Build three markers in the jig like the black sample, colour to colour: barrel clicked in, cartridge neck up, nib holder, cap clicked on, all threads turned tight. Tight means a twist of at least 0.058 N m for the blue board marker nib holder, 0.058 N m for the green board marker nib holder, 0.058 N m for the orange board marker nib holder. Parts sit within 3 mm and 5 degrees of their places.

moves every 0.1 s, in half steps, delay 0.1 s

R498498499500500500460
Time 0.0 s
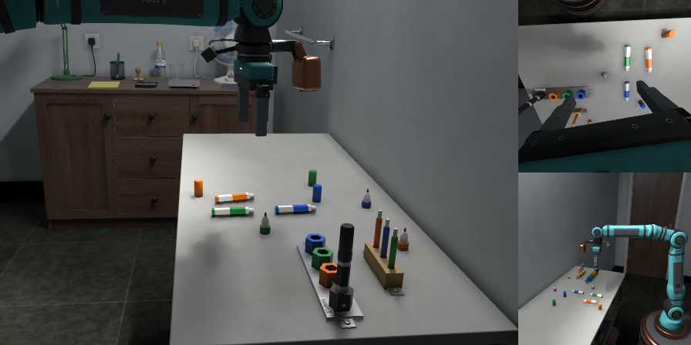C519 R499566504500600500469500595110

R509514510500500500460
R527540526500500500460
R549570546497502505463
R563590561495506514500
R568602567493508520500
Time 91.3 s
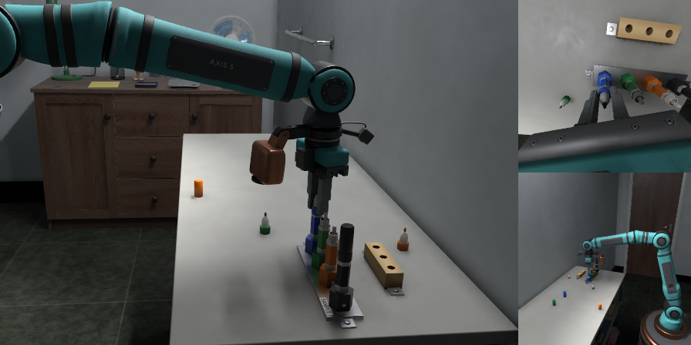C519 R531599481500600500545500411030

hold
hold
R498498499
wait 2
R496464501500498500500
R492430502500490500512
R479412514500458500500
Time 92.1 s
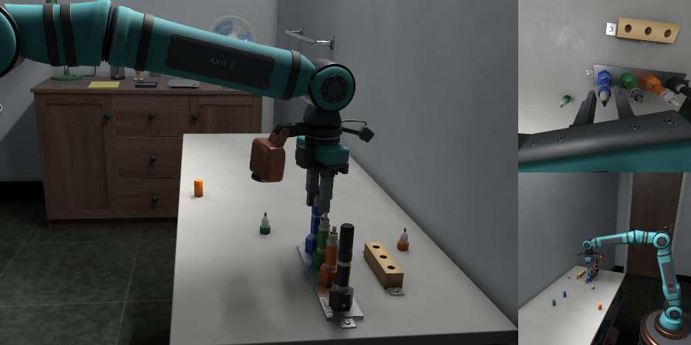C519 R531596481500600500545500411032

R467424525500420500500
R460454537500390500500
R461480541500376500500
R463502540500372500500
R467516539500370500500
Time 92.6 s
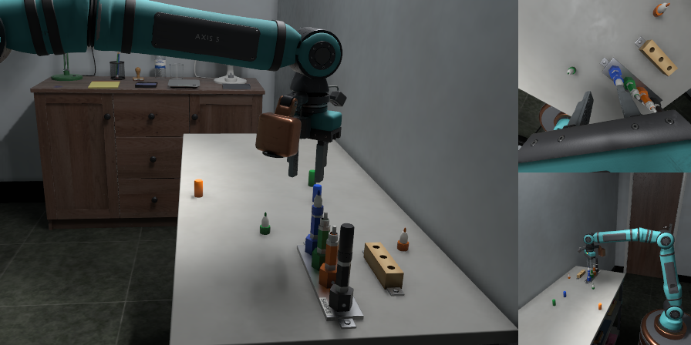C519 R524585487500600500590500457044

R467522539500370500500
R468526537500370500500
R468526535500370500500
R469530534500370500500
R471532532502372500500
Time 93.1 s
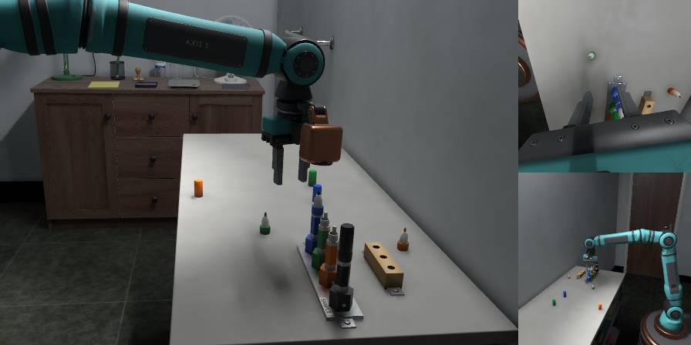C519 R518590495500600500586500551044

R470534530502372500500
R472536528500370500500
R472538528500372498500
R471542526500378500500
R469546524502390500500
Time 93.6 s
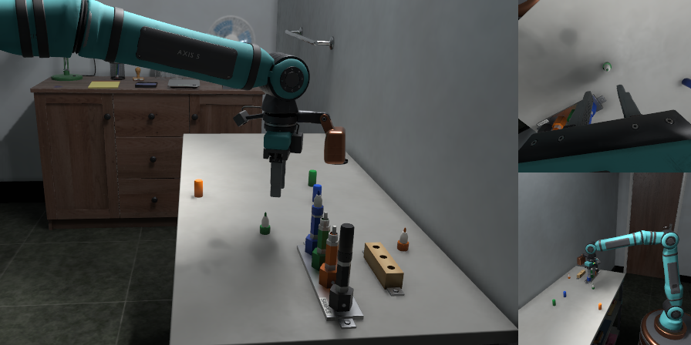C519 R512599501500600499507501600044

R472550519502418500500
R474548513502448500500
R483534506500476500500
hold
hold
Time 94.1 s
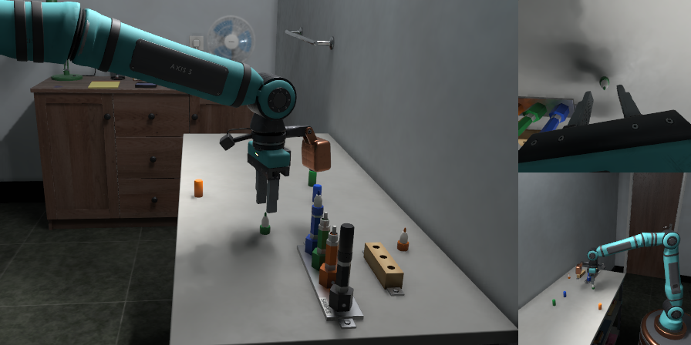C519 R507609505500600500460500592044

hold
hold
R498520499
R498544499
R498558499
R500552498
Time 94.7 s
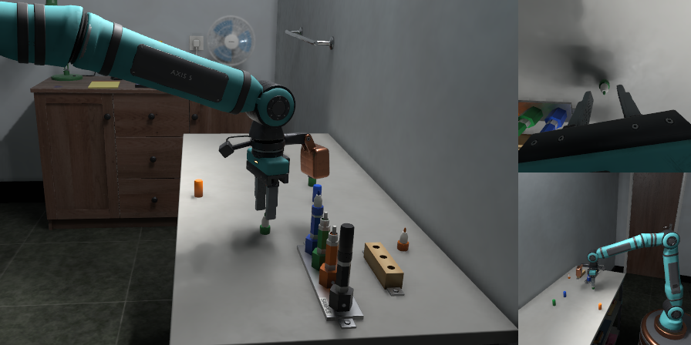C519 R507613505500600500460500592044

R500538498
R500526498
R498514500
hold
hold
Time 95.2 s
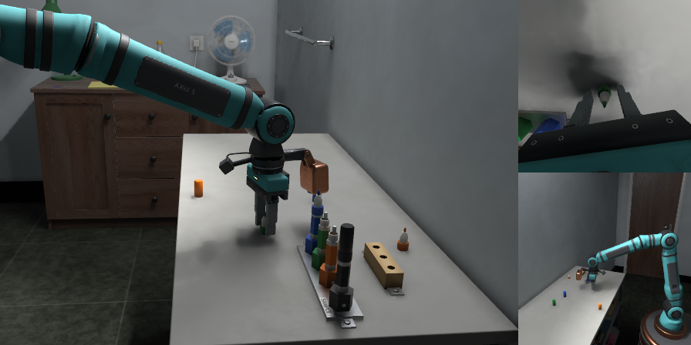C519 R507621505500600500460500592044

R498498499500500500472
hold
hold
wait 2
R500498498502500500493
R500498498502500500504
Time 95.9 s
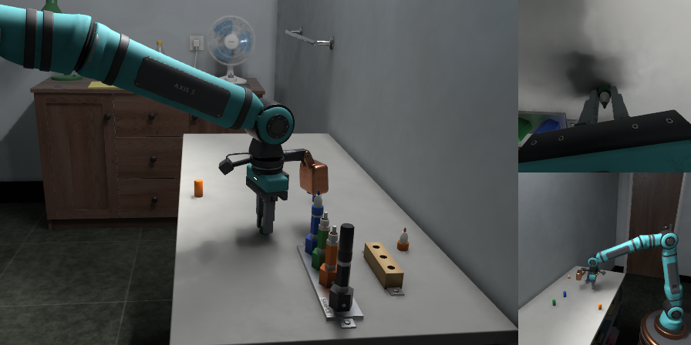C519 R507621505500600500460500592022

hold
hold
R498498500
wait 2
R501468496500494500500
R505438488500482500500
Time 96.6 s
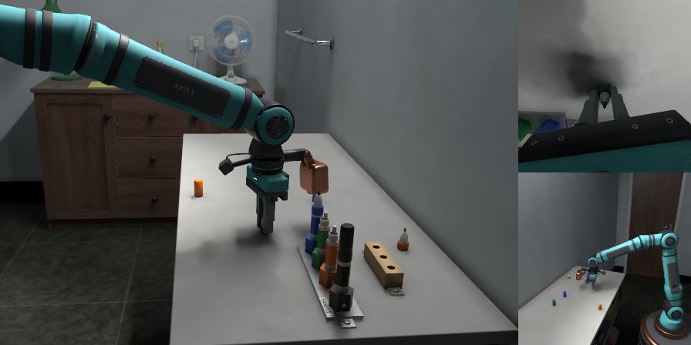C519 R507621505500600500460500592022

R516412473500448500500
R525404461500412500500
R531412451500386500500
R532420449500376498500
R532430449500374498500
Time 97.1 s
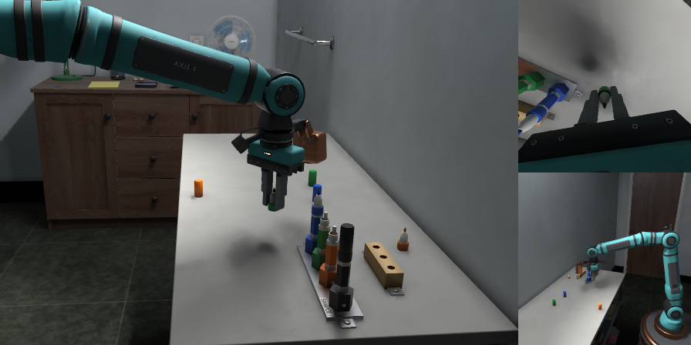C519 R512603498500600501419500559022

R534434446500372498500
R535440444498372500500
R537444441498372500500
R539448441498372500500
R540452438498372500500
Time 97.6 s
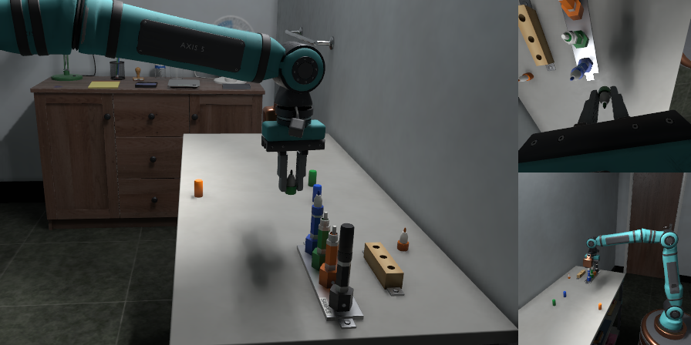C519 R519590486501600501405501468022

R542458436498372500500
R543464433498374500500
R546482429498384500500
R545502427498400500500
R536528439498430500500
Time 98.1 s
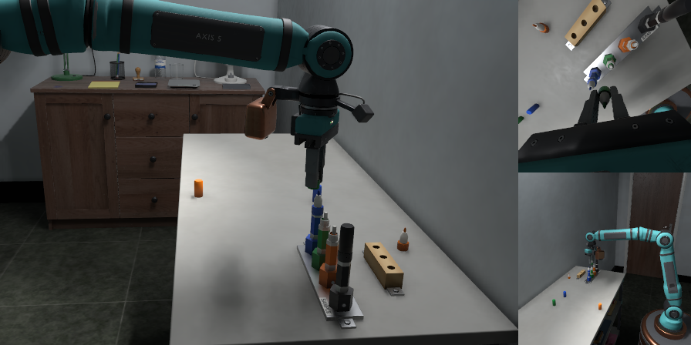C519 R530584471500600500475500403022

R519542462500460500500
R506534484
R499518496
hold
hold
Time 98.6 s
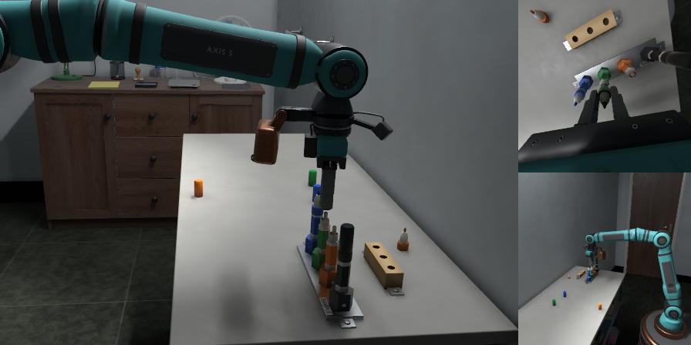C519 R533590466500600500492500400022

hold
R498508500500500498500
R500520502
R500528502
R500528502
R498520500
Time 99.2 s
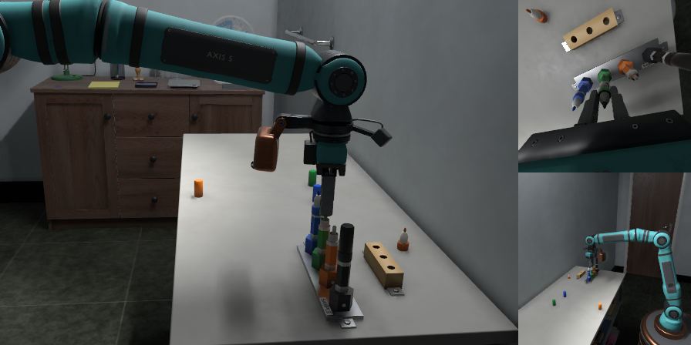C519 R533594466500600500492500400022

R498512500
R498506500
hold
hold
hold
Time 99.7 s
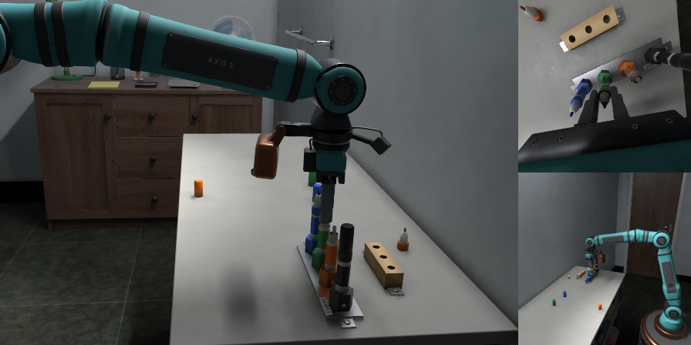C519 R533596466500600500492500400022

R498506499
R498512499500506500500
R498512499500544500500
R498506500500588500500
R498502500500622500500
R498502500500634500500
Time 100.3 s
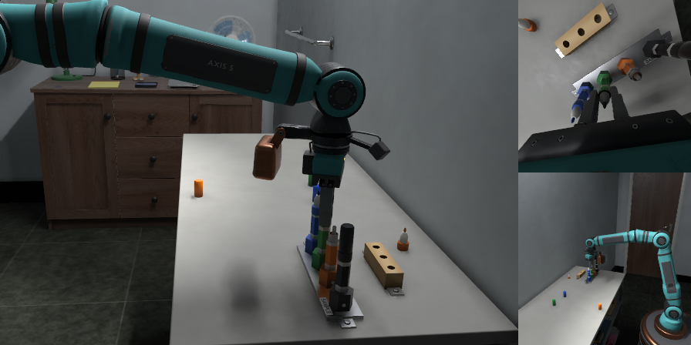C519 R533598466500600500471500404022

R498502500502636500500
R498502500502636500500
R498502500502636500500
R498502500500638500500
R498502500500638500500
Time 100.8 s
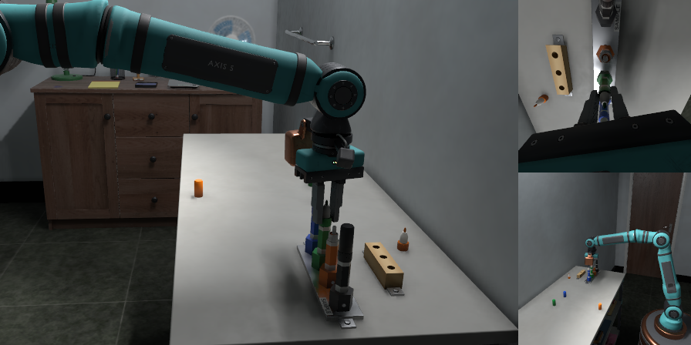C519 R533598466500600500402500482022

R500502500500638498500
R498502500500638498500
R498502500500638498500
R498502500500638498500
R500502500500636498500
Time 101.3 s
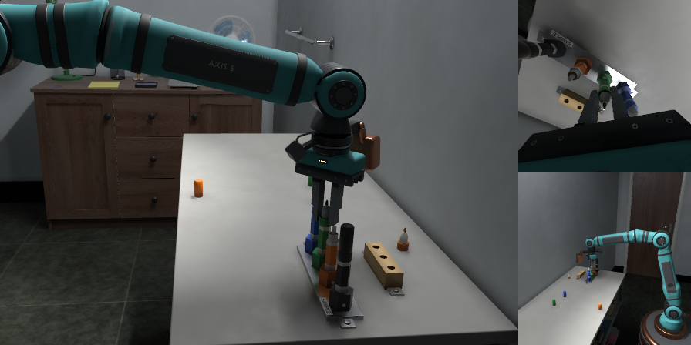C519 R533598466500600500434500575022

R500502500500636498500
R500502500500636498500
R498502500500638498500
R498502500500638500500
R498502500500638500500
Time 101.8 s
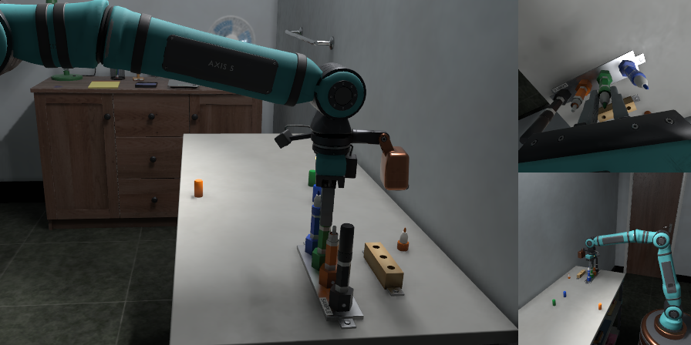C519 R533598466500600500519500598022

R498502500500638500500
R498502500500638500500
R498502500500638500500
R498502500502636500500
R498502500502636500500
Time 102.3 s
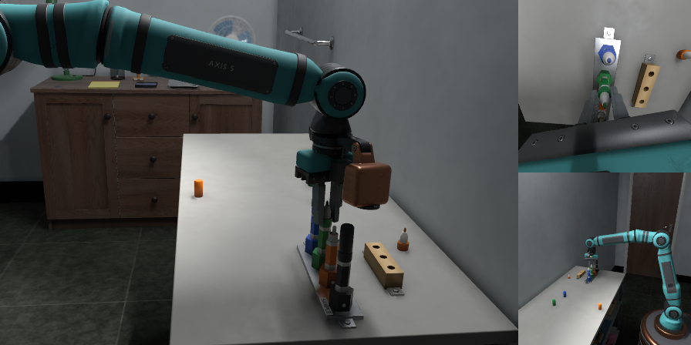C519 R533598466500600500594500535022

R498502500500636500500
R498502500500638500500
R498502500500638500500
R498502500500638500500
R498502500500616500500
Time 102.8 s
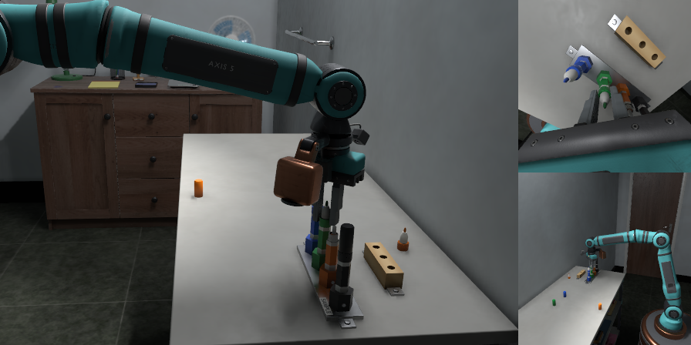C519 R533598466500600500579500439022

R498502500500574500500
hold
hold
hold
hold
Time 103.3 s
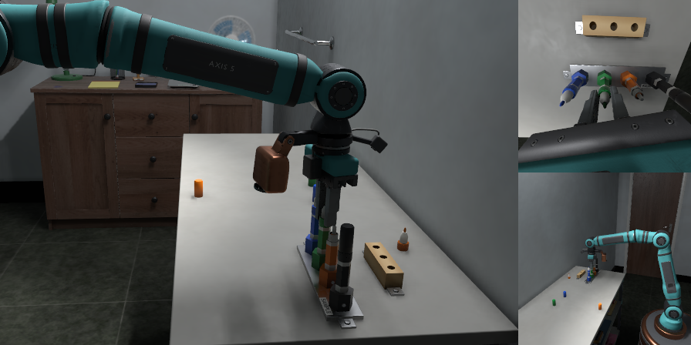C519 R533598466500600500538500407022

R498502500502502500510
hold
hold
hold
R498494499500478498500
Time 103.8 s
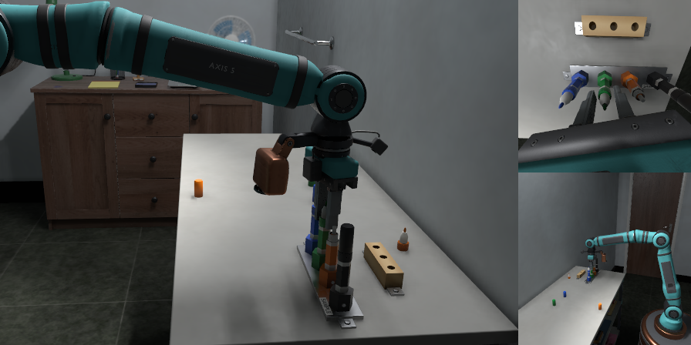C519 R533599466500600500537500407032

R498492500500436498500
R498492500500396500500
R498492500498374500500
R498496500498366500500
R498498500500364498500
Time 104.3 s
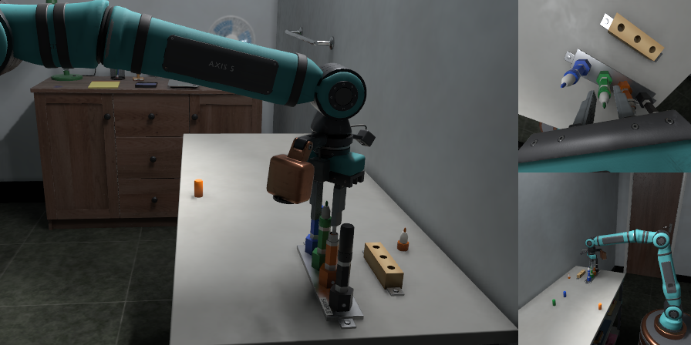C519 R533598466500600500583500444032

R496498501500364500500
R498498500500364500500
R498496500500364500500
R498498500500364498500
R498496500500364498500
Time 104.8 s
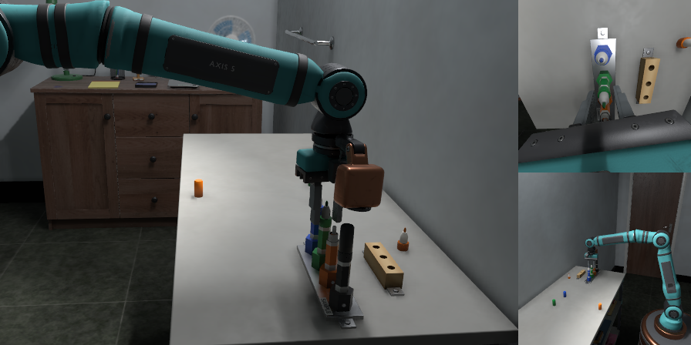C519 R533598466500600500591500541032

R496496501500364498500
R498498500500364500500
R498498499500364500500
R498498499500364500500
R498496500500364500500
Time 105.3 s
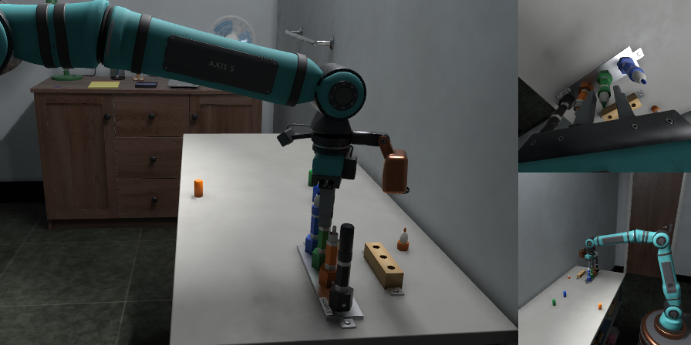C519 R533598466500600500503500600032

R498496500500364500500
R498498500500364500500
R498498500500364500500
R498498500500364500500
R498498500500364500500
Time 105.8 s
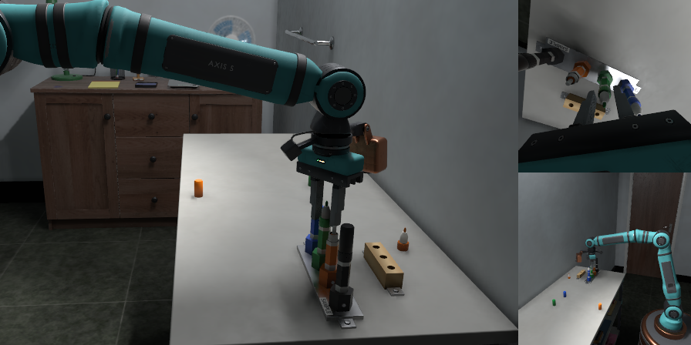C519 R533598466500600500422501563032

R498498500500364500500
R498498500500364500500
R498496500500364500500
R498496500500364500500
R498496500500364500500
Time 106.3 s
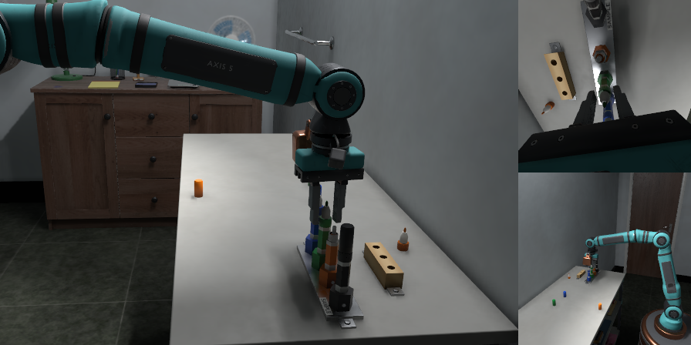C519 R533598466501600500410501457032

R498498500498364500500
R498498500498364500500
R498498500498366500500
R498498500500400500500
R498498499500444500500
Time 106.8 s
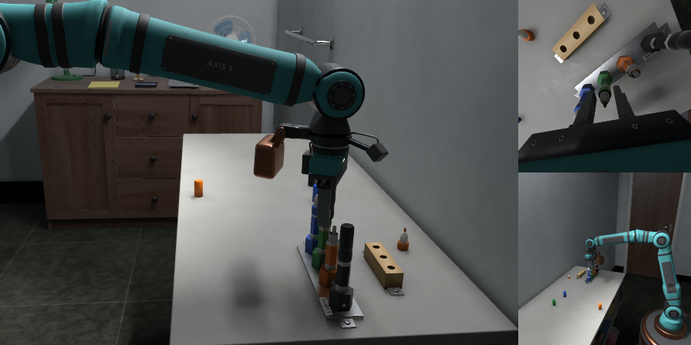C519 R533598466501600500478500403032

hold
hold
R498496500
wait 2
R498498500500500500484
hold
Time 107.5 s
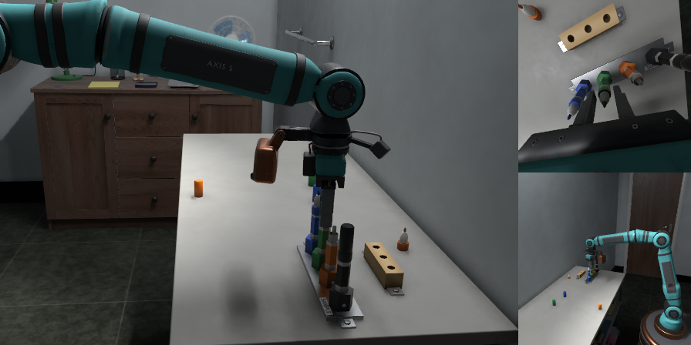C519 R533598466501600500493500400032

hold
hold
R498498500500504500494
R498498500500536500500
R498498500500580502500
R498498500500616502500
